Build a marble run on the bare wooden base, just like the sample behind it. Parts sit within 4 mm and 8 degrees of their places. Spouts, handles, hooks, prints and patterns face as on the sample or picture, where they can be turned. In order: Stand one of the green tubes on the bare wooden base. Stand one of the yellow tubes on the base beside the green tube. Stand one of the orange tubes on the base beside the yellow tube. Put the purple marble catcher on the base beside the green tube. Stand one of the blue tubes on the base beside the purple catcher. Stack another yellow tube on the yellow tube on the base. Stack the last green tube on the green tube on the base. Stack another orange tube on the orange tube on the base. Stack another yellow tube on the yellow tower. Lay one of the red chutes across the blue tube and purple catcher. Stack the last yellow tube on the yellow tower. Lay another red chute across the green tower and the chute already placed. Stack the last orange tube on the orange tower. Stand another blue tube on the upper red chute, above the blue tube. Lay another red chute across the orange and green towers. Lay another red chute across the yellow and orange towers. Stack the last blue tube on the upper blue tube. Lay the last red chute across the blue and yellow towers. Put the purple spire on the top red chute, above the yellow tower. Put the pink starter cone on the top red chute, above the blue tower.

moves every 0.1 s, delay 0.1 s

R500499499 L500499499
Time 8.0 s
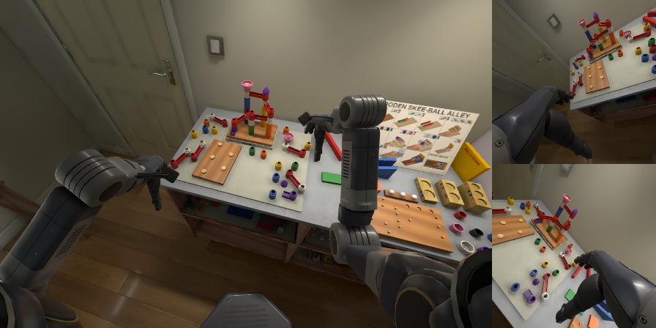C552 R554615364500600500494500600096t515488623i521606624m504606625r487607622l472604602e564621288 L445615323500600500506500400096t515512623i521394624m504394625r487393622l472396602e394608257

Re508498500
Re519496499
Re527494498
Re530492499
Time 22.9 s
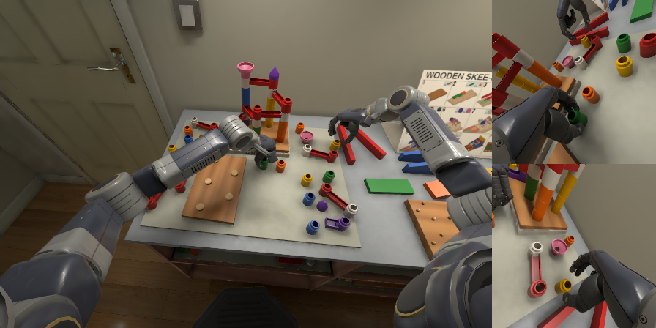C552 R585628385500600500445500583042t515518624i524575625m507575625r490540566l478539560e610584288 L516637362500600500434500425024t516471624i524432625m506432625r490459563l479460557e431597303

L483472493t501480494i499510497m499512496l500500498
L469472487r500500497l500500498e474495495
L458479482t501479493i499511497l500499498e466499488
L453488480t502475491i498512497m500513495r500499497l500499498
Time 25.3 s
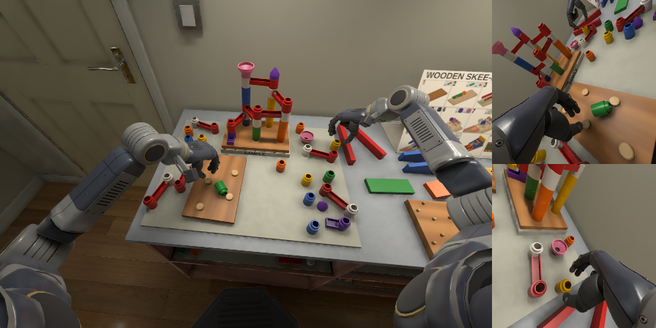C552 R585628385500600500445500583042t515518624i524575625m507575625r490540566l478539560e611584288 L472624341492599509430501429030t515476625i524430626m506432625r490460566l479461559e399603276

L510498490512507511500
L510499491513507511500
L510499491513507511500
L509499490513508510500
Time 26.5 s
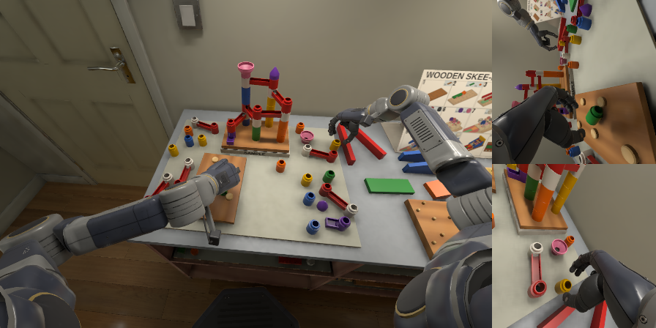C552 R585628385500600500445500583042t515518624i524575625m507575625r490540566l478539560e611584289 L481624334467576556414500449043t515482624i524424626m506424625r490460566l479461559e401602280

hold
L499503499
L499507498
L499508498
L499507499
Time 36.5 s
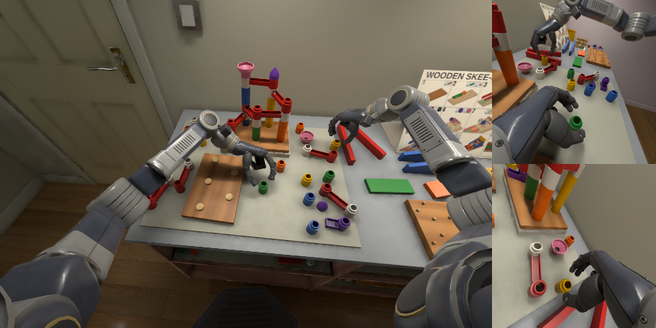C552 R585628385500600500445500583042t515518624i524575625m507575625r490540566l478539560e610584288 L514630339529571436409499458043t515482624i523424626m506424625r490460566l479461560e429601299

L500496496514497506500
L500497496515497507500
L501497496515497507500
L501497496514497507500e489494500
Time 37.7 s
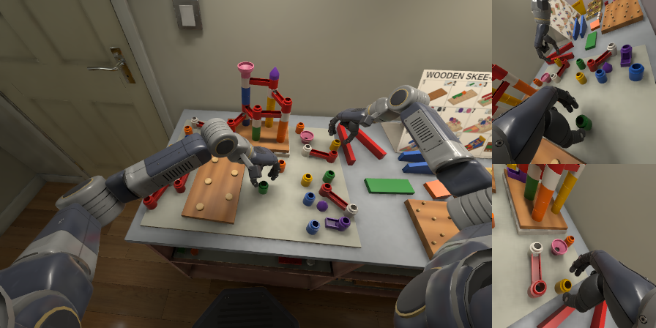C552 R585628385500600500445500583042t515518624i524575625m507575625r490540566l478539560e610584288 L515628338502600495416499446042t515482624i523425626m506425625r490460566l479461560e420595300

L499499498
hold
L499499499500500500500
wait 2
L500503499501499500500
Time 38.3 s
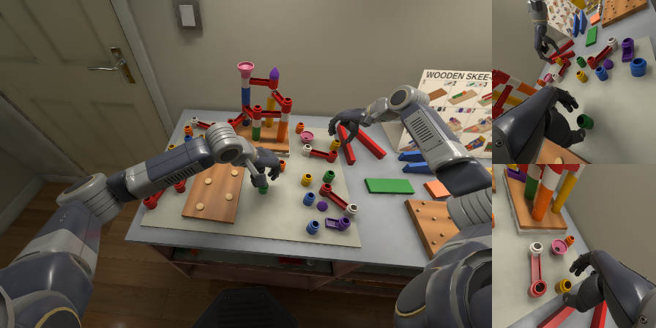C552 R585628385500600500445500583042t515518624i524575625m507575625r490540566l478539560e610584288 L515628337500600499416500445042t515482624i523425626m506425625r490460566l479461560e420595300

L499507498
L499510498e498503497
L499512499e498503497
L499513499
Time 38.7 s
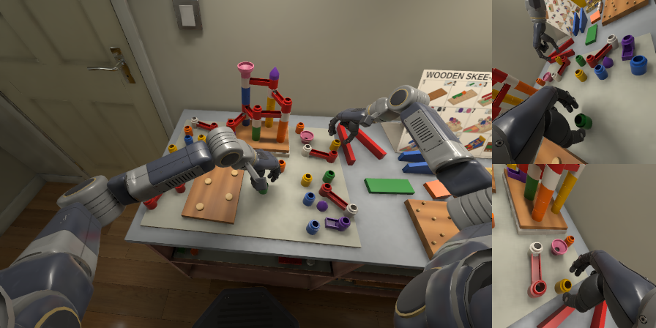C552 R585628385500600500445500583042t515518624i524575625m507575625r490540566l478539560e610584288 L515632337500600500417500445042t515482624i523425626m506425625r490460566l479461560e420596299

L499513499t500498500i500502500m500502500
L499510499t500495499i500503499
L499506499t500498500i500502500
L499502499t500495499i500503499m500503499r500500499l500500499
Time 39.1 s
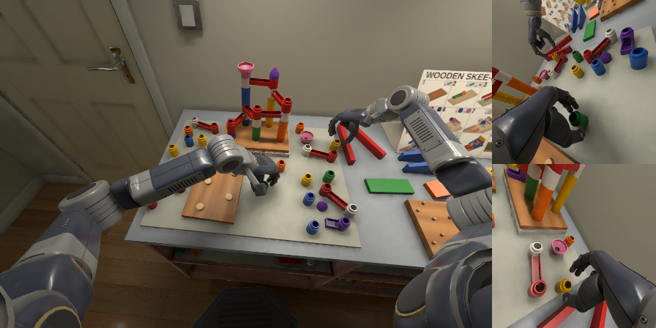C552 R585628385500600500445500583042t515518624i524575625m507575625r490540566l478539560e610584288 L515637337500600500417500445037t515479624i523427625m506426625r490460566l479461560e420599297

Lt500501500i500499500m501500500r499500500l501500500
Lt500499500i500502500m500502500
Lt500497500
Lt500499500
Lt500494499i500503499m500503499r500500499l500500499
Lt500499500i500502500m500502500r501500500l500499500
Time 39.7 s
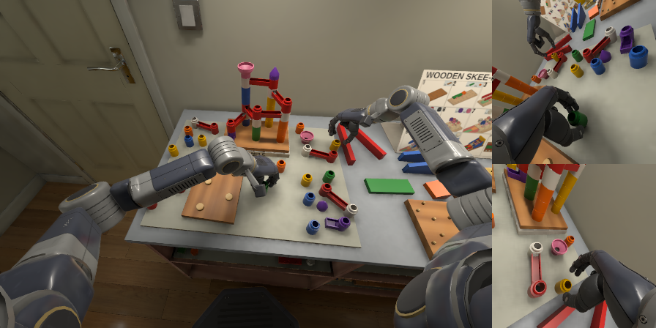C552 R585628385500600500445500583042t515518624i524575625m507575625r490540566l478539560e610584288 L515637337500600500417500445029t515474623i523431625m506430624r490460566l479461559e420599297

Lt500497500
Lt501488497i499506499m500506498r500500498l500500498
L499500499t502478493i499511497m500510496r500500497l500500497
Lt502477493i499512497m500511496
Lt502477492i499512497m499512496r500500497l501499498
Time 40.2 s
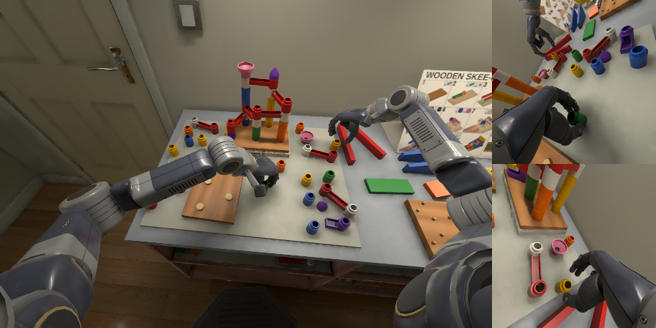C552 R585628385500600500445500583042t515518624i524575625m507575625r490540566l478539560e610584288 L515637337500600500417500445024t516471623i524433625m506432624r490460563l479461557e420599297

L499498499t502475491i498514496m499514495r500500497l501499498
L499489499t502474491i498514496m499515495l501499498
L497479499m500515495r500500497l500500498
L486473501t502473490l500500498
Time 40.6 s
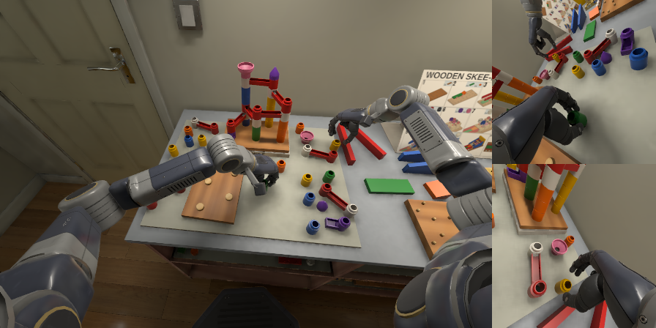C552 R585628385500600500445500583042t515518624i524575625m507575625r490540566l478539560e610584288 L514633337500600500417500445023t516471623i524434625m505433624r490460560l479460554e420597298

L472472503e479488497
L460478504r500499498l500499498e471491489
L453486504e468496482
L450493504e469500477
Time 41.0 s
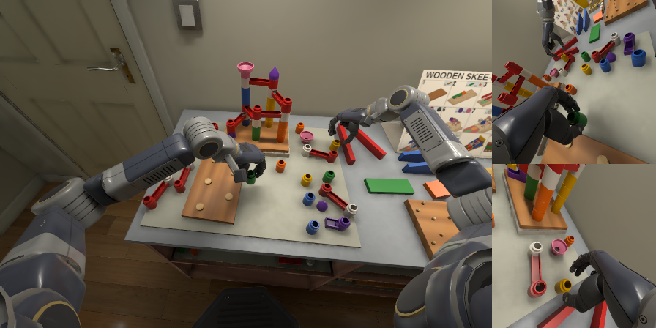C552 R585628385500600500445500583042t515518624i524575625m507575625r490540566l478539560e610584288 L499624339500600501417500445023t516471623i524434625m506433625r491459557l479459552e408594293

L450496505r499499499l500499499e472502475
L453498505e476502476
L457499504e480501478
L464500503r500499499e485501481
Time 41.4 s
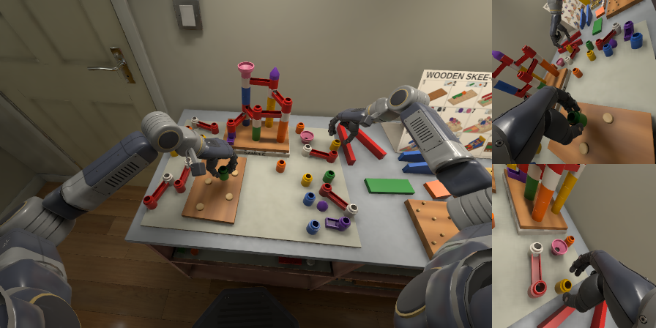C552 R585628385500600500445500583042t515518624i524575625m507575625r490540566l478539560e611584288 L479622341500600500417500445023t516471623i524434625m506433625r490458557l478458551e397594282

L472502502e489501485
L482504501
L490505501
L495503500
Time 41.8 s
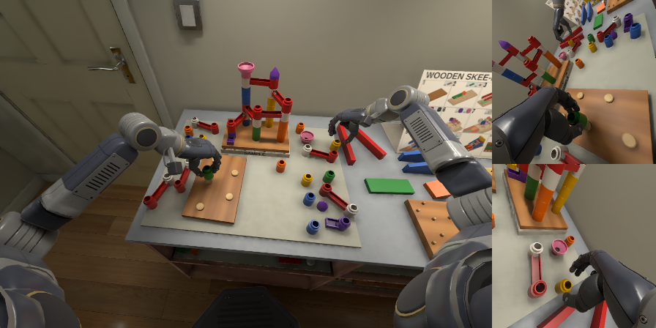C552 R585628385500600500445500583042t515518624i524575625m507575625r490540566l478539560e611584288 L470624342500600500417500445023t516471623i524434625m506433625r490458556l478458551e394595277

hold
L499500499
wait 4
L500499499
L501499499
hold
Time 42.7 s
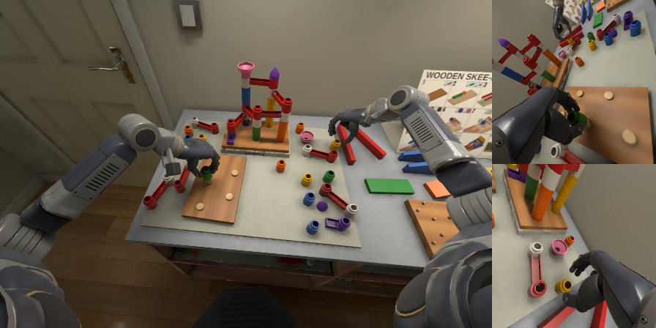C552 R585628385500600500445500583042t515518624i524575625m507575625r490540566l478539560e611584288 L469625342500600500417500445023t516471623i524434625m506433625r490458556l478458551e394596277

hold
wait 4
R501503500
R501506501 L499501499
R501510501 L499505499t501473490r500499500
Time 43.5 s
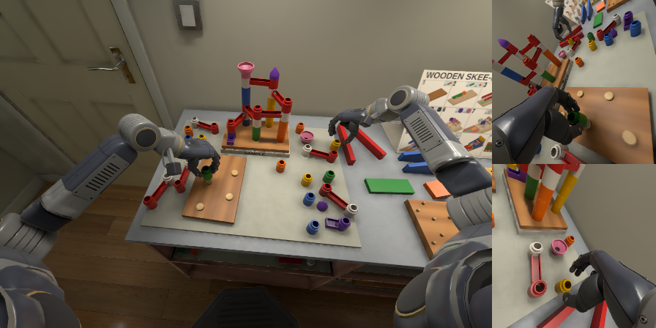C552 R586629386500600500445500583042t515518624i524575625m507575625r490540566l478539560e610584289 L470625342500600500417500445023t516471623i524434625m506433625r490458556l478458551e394596277

R500513500 L498509499501500499500
R499514499 L498511499
R499513498t500502500i500498500m500498500 L498511498
R499510499t500505500m500497500r500500499l501500499 L499509498
